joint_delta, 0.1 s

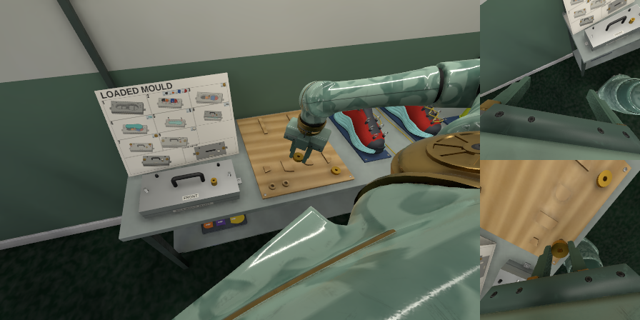R joints 63 91 -82 124 100 -84 -53, 305 -423 120, 0 -1 -100, -92 -38 1, 31. L joints 37 105 -8 138 -99 78 -36, 365 324 398, 53 -20 -83, -77 -53 -36, 110. Torso joints 392. Base. Head -37 52. Camera 108 -45 592, 49 -37 -79, -60 -80 0

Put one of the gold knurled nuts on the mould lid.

R509393520504503427481469 L502500499499501500499500 B500500500
